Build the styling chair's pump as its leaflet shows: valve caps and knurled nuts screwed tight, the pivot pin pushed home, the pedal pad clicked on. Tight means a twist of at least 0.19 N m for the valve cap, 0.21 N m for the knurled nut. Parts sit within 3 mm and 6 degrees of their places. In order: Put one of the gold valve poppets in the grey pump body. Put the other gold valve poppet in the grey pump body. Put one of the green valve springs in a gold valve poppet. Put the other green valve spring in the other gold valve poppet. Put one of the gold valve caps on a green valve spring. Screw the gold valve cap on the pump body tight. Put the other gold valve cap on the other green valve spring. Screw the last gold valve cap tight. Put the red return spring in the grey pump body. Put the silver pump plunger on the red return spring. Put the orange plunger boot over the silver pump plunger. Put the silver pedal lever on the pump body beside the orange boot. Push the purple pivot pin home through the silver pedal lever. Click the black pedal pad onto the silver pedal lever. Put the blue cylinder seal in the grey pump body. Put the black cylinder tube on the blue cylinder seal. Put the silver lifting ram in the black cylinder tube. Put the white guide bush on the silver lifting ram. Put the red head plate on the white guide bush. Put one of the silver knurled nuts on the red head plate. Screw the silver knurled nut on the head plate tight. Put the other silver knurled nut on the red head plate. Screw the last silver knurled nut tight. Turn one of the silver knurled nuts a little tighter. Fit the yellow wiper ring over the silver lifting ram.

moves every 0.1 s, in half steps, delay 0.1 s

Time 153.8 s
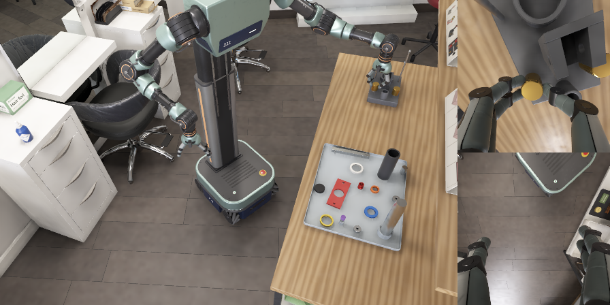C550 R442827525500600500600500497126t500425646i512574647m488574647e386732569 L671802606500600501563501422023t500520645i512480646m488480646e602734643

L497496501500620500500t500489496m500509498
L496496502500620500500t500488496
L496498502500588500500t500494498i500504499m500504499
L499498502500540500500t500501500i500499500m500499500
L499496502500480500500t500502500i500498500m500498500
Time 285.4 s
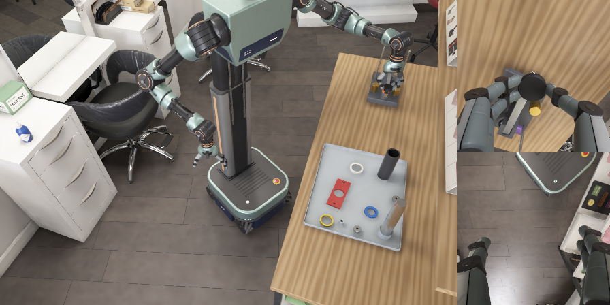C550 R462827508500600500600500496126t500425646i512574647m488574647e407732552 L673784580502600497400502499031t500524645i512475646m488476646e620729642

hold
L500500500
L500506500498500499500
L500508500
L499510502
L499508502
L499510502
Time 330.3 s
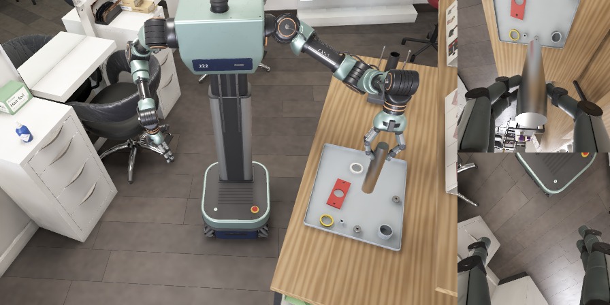C550 R400827532500600500574500433126t500425646i512574647m488574647e386732601 L607720427491594467596499471030t500524645i512476646m488477646e609712511

hold
hold
L494490506
hold
L495490504
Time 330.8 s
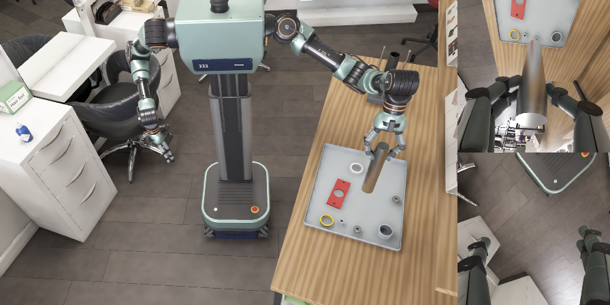C550 R400827532500600500574500433126t500425646i512574647m488574647e386732601 L607720427491594467596499471030t500524645i512476646m488477646e609712511

hold
hold
L497492505
B498501503
B492505510
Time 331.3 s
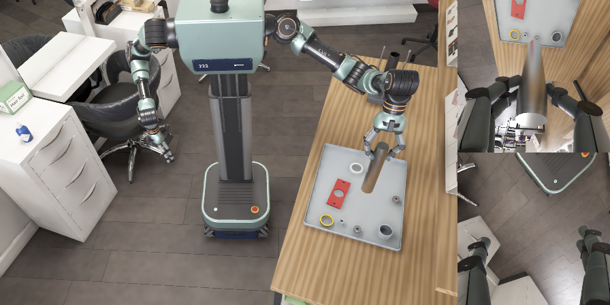C550 R400827532500600500574500433126t500425646i512574647m488574647e386732601 L607720427491594467596500471030t500524645i512476646m488477646e609712511

B483510521
L504492514499500502500 B474516533
B465520544
B457525554
L505492512 B452527561
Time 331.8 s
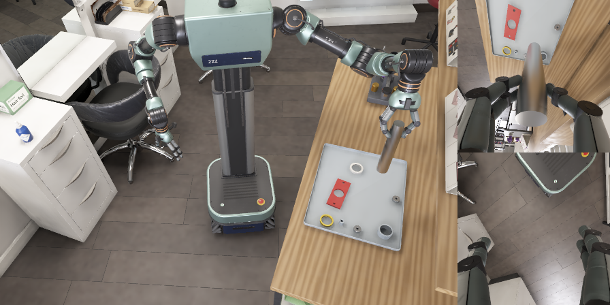C550 R412827534500600500581500442126t500425646i512574647m488574647e389732602 L630720455494594466598500482030t500524645i512476646m488477646e621711535

B447530567
B443531572
B440532575
B440532575
B442532574
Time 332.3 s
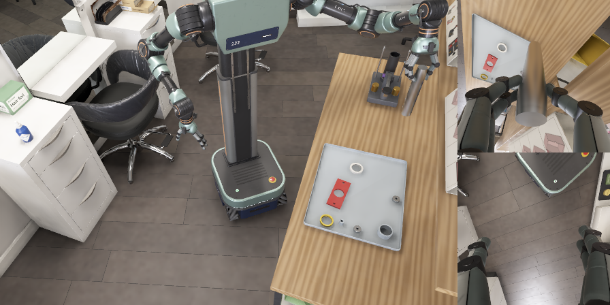C550 R439827547500600500594500465126t500425646i512574647m488574647e399732606 L671720527503594466600500508030t500524645i512476646m488477646e640711599

B443531572
B447529567
B454526559
B460523551
B467519541
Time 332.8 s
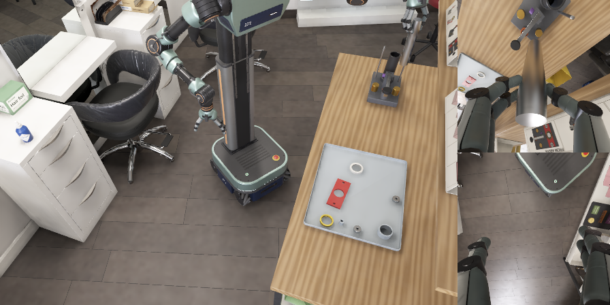C550 R461827566500600500599500489126t500425646i512574647m488574647e408732612 L690720604511594467594500533030t500524645i512476646m488477646e643712667

B476514531
B485509521
B494504509
hold
hold
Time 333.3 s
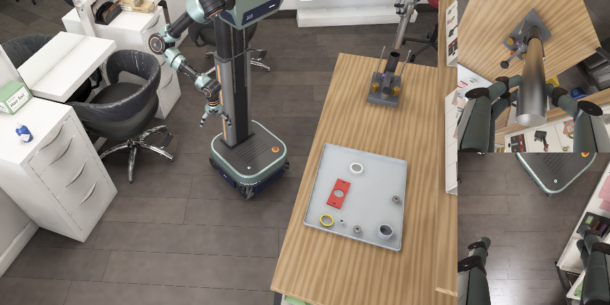C550 R467827573500600500600500498126t500425646i512574647m488574647e411732615 L692720631514594468591500541030t500524645i512476646m488477646e639712694

hold
hold
hold
hold
hold
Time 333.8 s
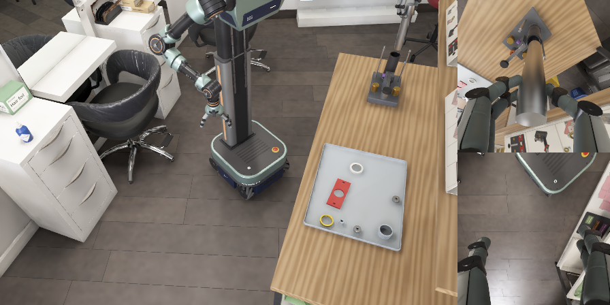C550 R467827572500600500600500498126t500425646i512574647m488574647e411732615 L692720630514594469591500541030t500524645i512476646m488477646e639711694

hold
L497504494502500501500
L496516491503500502500
L496520491503500502500
L498518492503500502500
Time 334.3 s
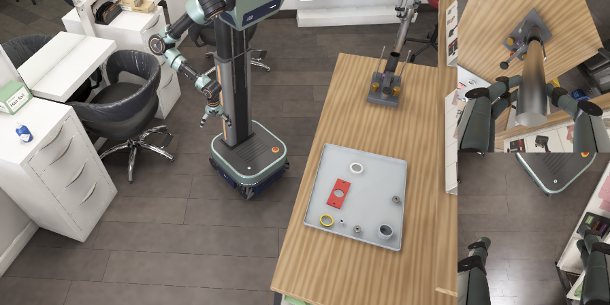C550 R467827572500600500600500498126t500425646i512574647m488574647e411732615 L692723628513595470591501541030t500524645i512476646m488477646e639713692

L496508495
hold
hold
hold
hold
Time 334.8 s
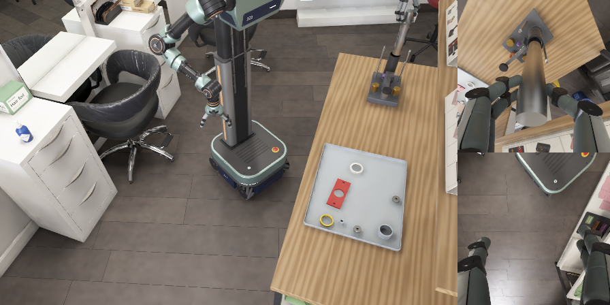C550 R467827572500600500600500498126t500425646i512574647m488574647e411732615 L692726627512595471591501541030t500524645i512476646m488477646e638715689

L495492504
L493494508
L492496509
L493498508
L494500506
L494502503
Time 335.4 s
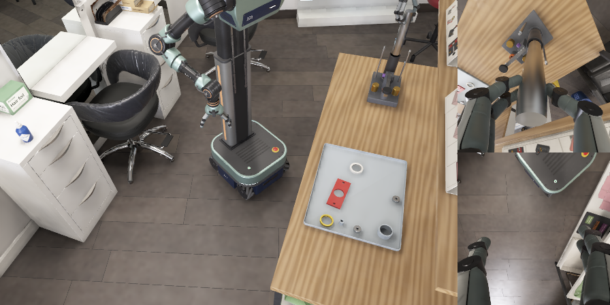C550 R467827572500600500600500498126t500425646i512574647m488574647e411732615 L692727628512595471591501541030t500524645i512476646m488477646e638715692

L495502501
L496502500
L496502502
L495502501
L495498501
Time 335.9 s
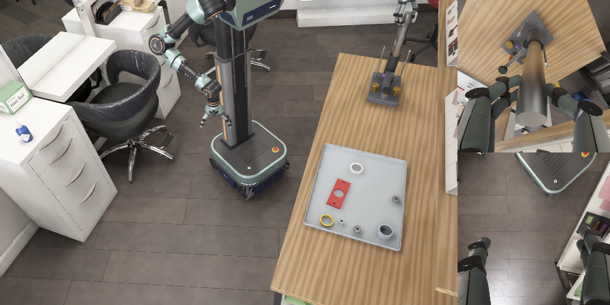C550 R467827572500600500600500498126t500425646i512574647m488574647e411732615 L692730628512595471591501541030t500524645i512476646m488477646e637716693

L495494501500500500500
hold
hold
L497504498502500501500
L498518496503500502500
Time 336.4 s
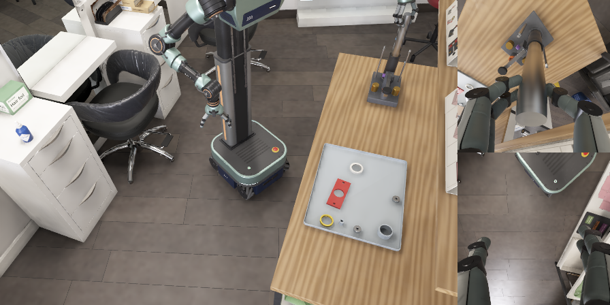C550 R467827572500600500600500498126t500425646i512574647m488574647e411732615 L692731628512595472591501541030t500524645i512476646m488477646e637716693

L498532496503500502500
L497542498
L496550500
L496558502
L495562504
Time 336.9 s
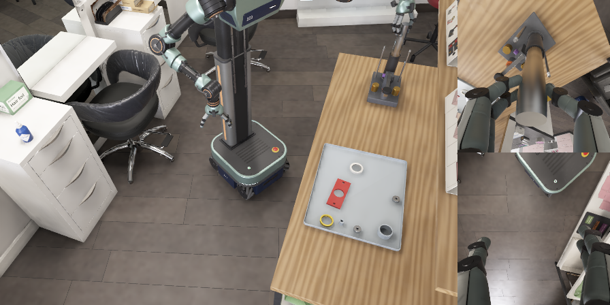C550 R467827572500600500600500498126t500425646i512574647m488574647e411732615 L693744627510596474591501541030t500524645i512476646m488477646e635720693

L495562501
L496562500
L496558500
L495544501
L495526501
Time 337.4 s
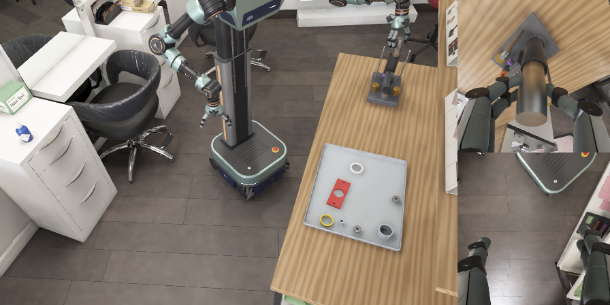C550 R467827572500600500600500498126t500425646i512574647m488574647e411732615 L693763627510596474591502541030t500524645i512476646m488477646e630727695

L496506502
L496496502
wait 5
L497490501
hold
hold
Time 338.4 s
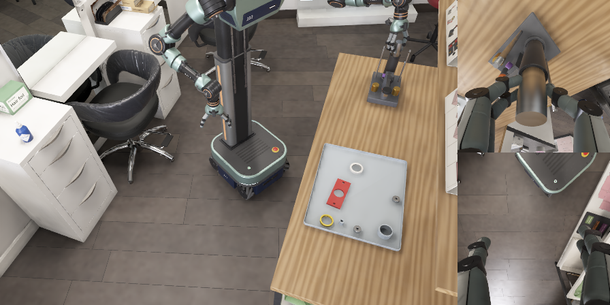C550 R467827572500600500600500498126t500425646i512574647m488574647e411732615 L693766627510596474591501541030t500524645i512476646m488477646e629728695

hold
L496496500t500487496i500511497m500511497
Lt500501500i500501500m500501500
L496494502t500501500i500499500m500499500
L496492502t500502500i500497500m500497500
L497480501t500502500i500496500m500496500
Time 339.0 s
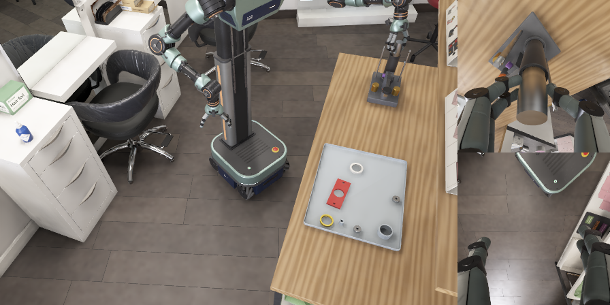C550 R467827572500600500600500498126t500425646i512574647m488574647e411732615 L693766627511596473591501541034t500526645i512475646m488475647e629729695

L497466501t500504500i500495500m500494500
L498454503t500505500i500497500
L496448502i500498500m500497500
L497446501t500502500
L497446501502500501500t500504500i500496500m500496500
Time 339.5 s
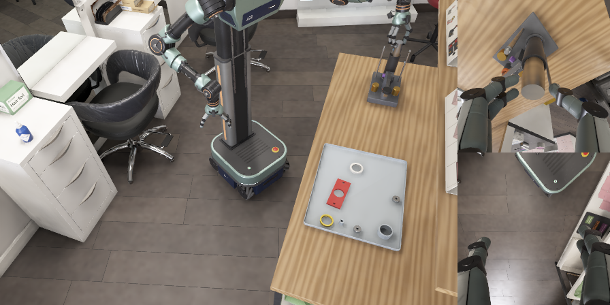C550 R467827572500600500600500498126t500425646i512574647m488574647e411732615 L693755627511596473591501541044t500531645i512470646m488470647e631725694

L497452501505496503500t500509500i500490500m500491500
L497460501507494504500t500509500m500491500
L497478501
L497492501
hold
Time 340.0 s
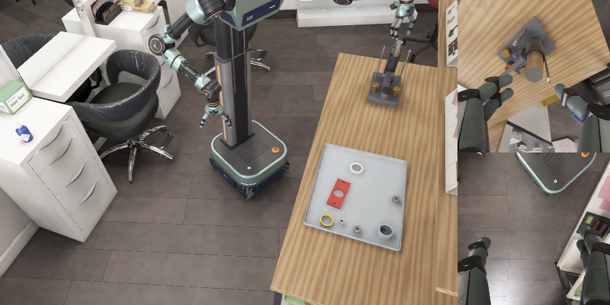C550 R467827572500600500600500498126t500425646i512574647m488574647e411732615 L692746627509597477590502543062t500540645i512461646m488461647e634722690

hold
hold
hold
L500498500
L500500500
hold
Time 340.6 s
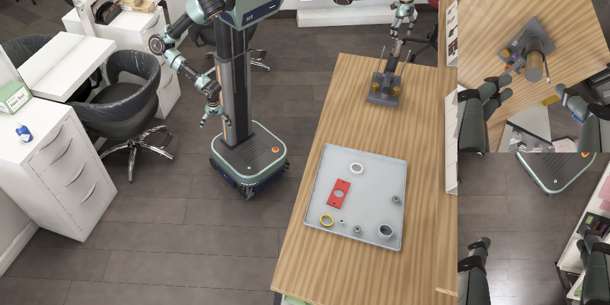C550 R467827572500600500600500498126t500425646i512574647m488574647e411732615 L693746627509597477590502543063t500541645i512460646m488460647e634722690

hold
hold
B502498497
B507492487
B514483474
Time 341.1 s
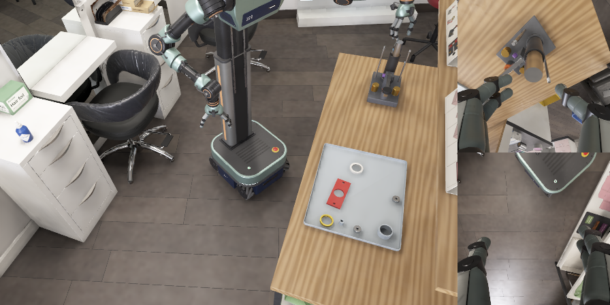C550 R467827572500600500600500497126t500425646i512574647m488574647e411732615 L693746627509597477590502543063t500541645i512460646m488460647e634723689

L495498493503500499500 B521474460
B527466448
B532458437
B535454432
L497496501 B537452427
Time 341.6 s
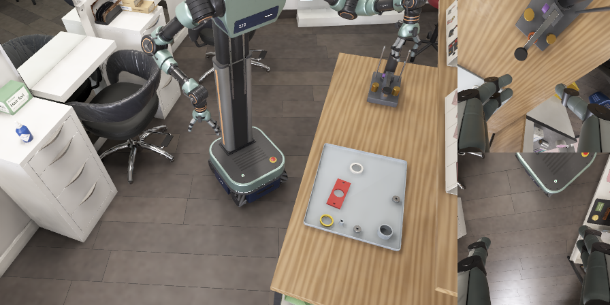C550 R449827562500600500598500482126t500425646i512574647m488574647e401732613 L681747579505597476596501528063t500541645i512460646m488460647e633723650

B538450423
B536452427
B534453430
B531459437
B526466447
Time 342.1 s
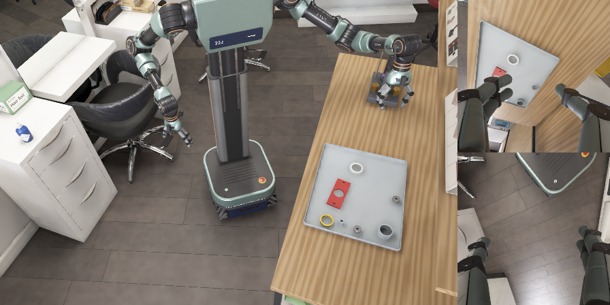C550 R415827550500600500590500456126t500425646i512574647m488574647e383732613 L644747504499597476600501501063t500541645i512460646m488460647e616723585

B522473457
B515481471
B508490484
hold
R504496505
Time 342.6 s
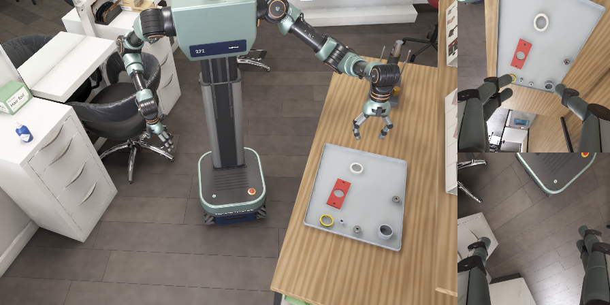C550 R396828548500600500583500444126t500425646i512574647m488574647e374732615 L616746471496597477599501487063t500541645i512460646m488460647e601722555

hold
hold
hold
hold
hold
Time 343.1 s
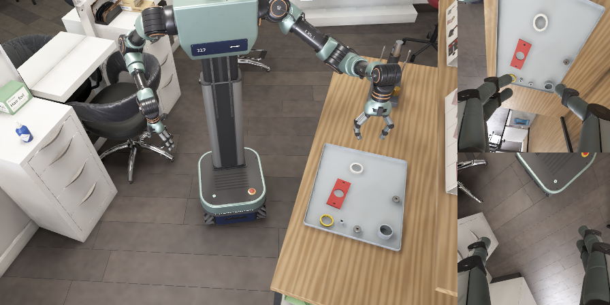C550 R398827548500600500583500444126t500425646i512574647m488574647e374732615 L617747472496597476599501487063t500541645i512460646m488460647e601723555

hold
hold
L500502504
L500518507503498499500
L503538511504496500500
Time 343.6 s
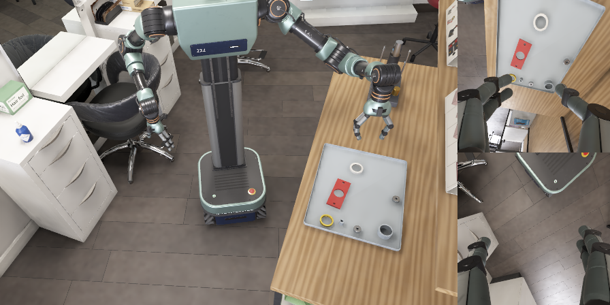C550 R397827548500600500583500444126t500425646i512574647m488574647e374732615 L617747472496597476599501487063t500541645i512460646m488460647e601723555

L506562517507496500500
L508582526510494499500
L509592528510494499500
L509596528510494499500
L509598528510492499500
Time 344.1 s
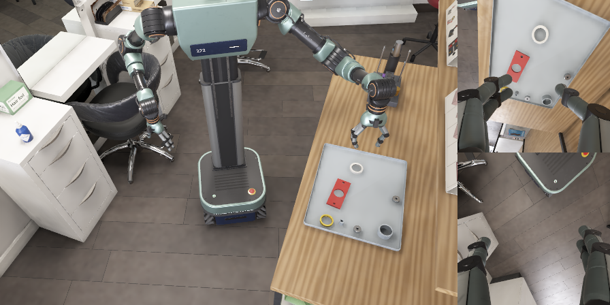C550 R397827548500600500583500444126t500425646i512574647m488574647e374732615 L619765476497599483600502492063t500541645i512460646m488460647e599728560

L509600528511492497500
L509596528511492497500
L511596529511492497500
L509594528510494499500
L508588526510494499500
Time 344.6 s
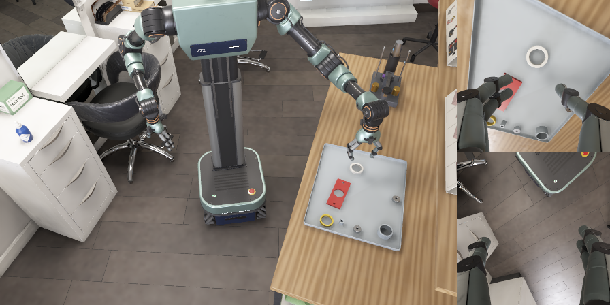C550 R397827548500600500583500444126t500425646i512574647m488574647e374732615 L622792484499600494600501499063t500541645i512460646m488460647e594735562

L507570520508494498500
L504544514
L502520508501498498500
L501506505
L499498502500500500500
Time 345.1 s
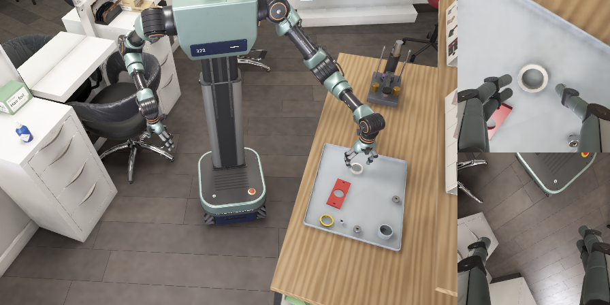C550 R397827548500600500583500444126t500425646i512574647m488574647e374732615 L624809488500600500600500503063t500541645i512460646m488460647e589739559

hold
L499500502
L499514502
L497528501
L497532501
L499526502
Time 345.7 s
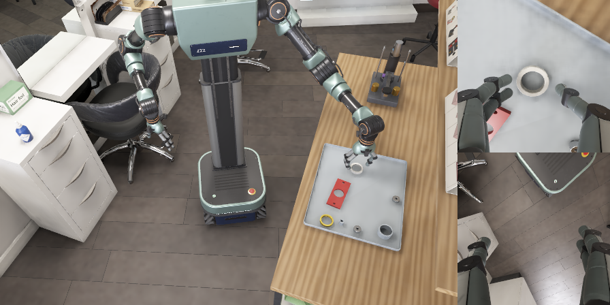C550 R397827548500600500583500444126t500425646i512574647m488574647e374732615 L623812488500600500600500503063t500541645i512460646m488460647e588739558

L499516502
hold
hold
Lt500496500i500504500m500504500
Lt500489500i500511500m500511500
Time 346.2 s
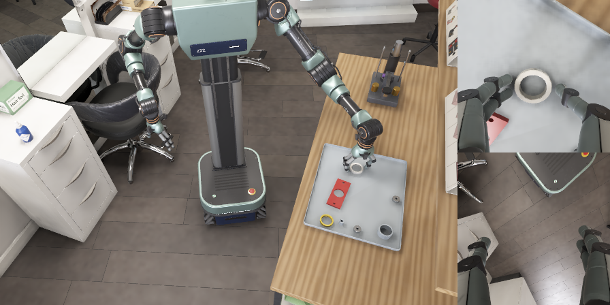C550 R397827548500600500583500444126t500425646i512574647m488574647e374732615 L623816488500600500600500503063t500541645i512460646m488460647e587740557

Lt500496500i500503500m500503500
Lt500493499i500505499m500506499
Lt500492498i500507499m500507499
Li500507499
Lt500492499i500508499m500507499
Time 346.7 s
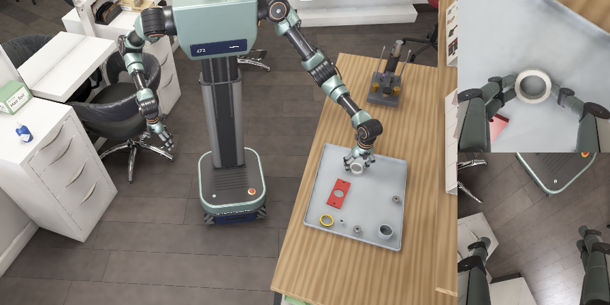C550 R397827548500600500583500444126t500425646i512574647m488574647e374732615 L623816488500600500600500503049t500533645i512466646m488467646e587740557

Lt500492499
L500500500
hold
hold
L501480503
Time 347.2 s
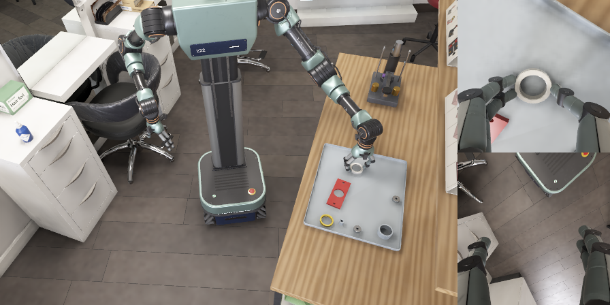C550 R397827548500600500583500444126t500425646i512574647m488574647e374732615 L623816488500600500600500503048t500533645i512467646m488468646e587740556

L502454504
L509428508500498500500
L514410512500496500500
L519394515500494500500
L520390518502492501500
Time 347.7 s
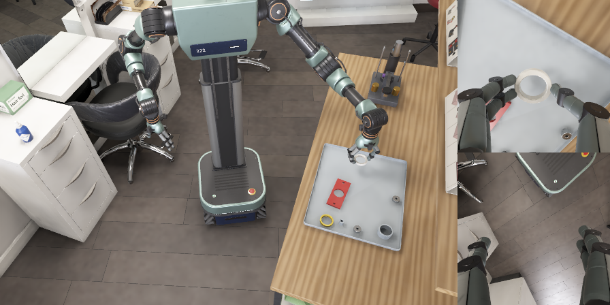C550 R397827548500600500583500444126t500425646i512574647m488574647e374732615 L626800490500600500600500505048t500533645i512467646m488468646e592737562

L521390516502492501500
L521388516500492500500
L521386516499492502500
L520390518501494503500
L520390518502494501500
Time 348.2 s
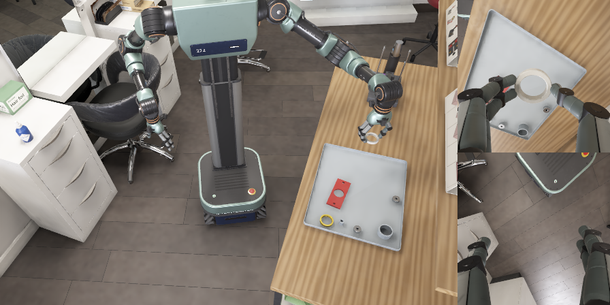C550 R397827548500600500583500444126t500425646i512574647m488574647e374732615 L631770494500600500599500512048t500533645i512467646m488468646e604725568

L517400514500494500500
L514416512500494500500
L510442510
L505468507500498500500
hold
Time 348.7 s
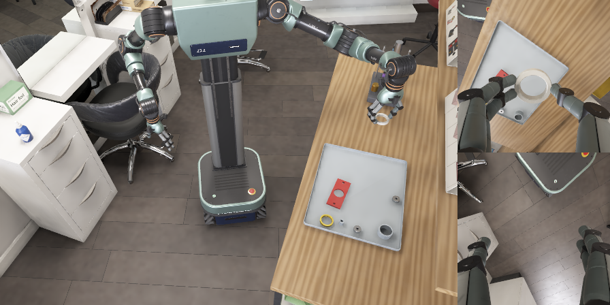C550 R397827548500600500583500444126t500425646i512574647m488574647e374732615 L636749497500600500599500517048t500533645i512467646m488468646e611713569

hold
hold
B497501501
B490504506
B479508513
B467512519
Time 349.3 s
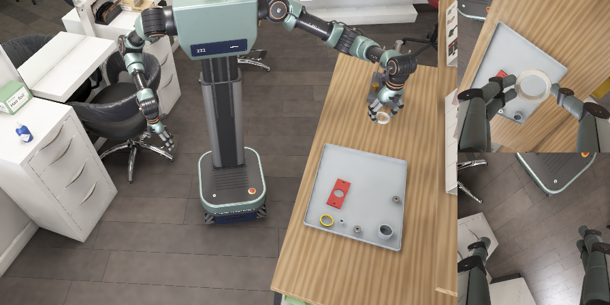C550 R398827549500600500583500444126t500425646i512574647m488574647e374732616 L636749499500600500598500518048t500533645i512467646m488468646e612713572

B456515525
B448518530
B442519533
B440520535
B440520535
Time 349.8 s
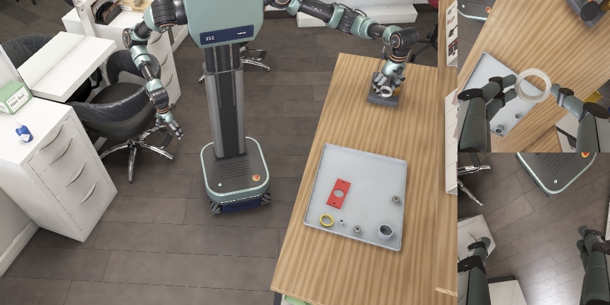C550 R408827567500600500588500452126t500425646i512574647m488574647e378732631 L651749541500600500596500527048t500533645i512467646m488468646e619712611

B441520535
B442520534
B446519532
B456515526
B463512521
